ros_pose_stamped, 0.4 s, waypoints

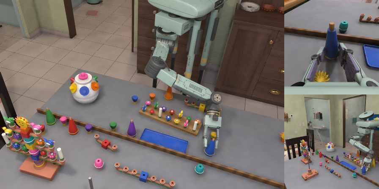R 602 568 42, 73 42 -53, 50 -87 0, 41. Base. Camera 1468 773 1085, -60 -45 -66, -63 78 3
pose: {position: {x: 0.6020, y: 0.5680, z: 0.0425}, orientation: {x: -0.845, y: -0.227, z: -0.467, w: 0.125}}
gripper: {position: 0.0405}
base: {forward: 0.0000, left: 0.0000, turn_left: 0.000}

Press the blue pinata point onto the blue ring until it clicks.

pose: {position: {x: 0.6131, y: 0.5384, z: 0.1025}, orientation: {x: -0.867, y: -0.247, z: -0.419, w: 0.107}}
gripper: {position: 0.0378}
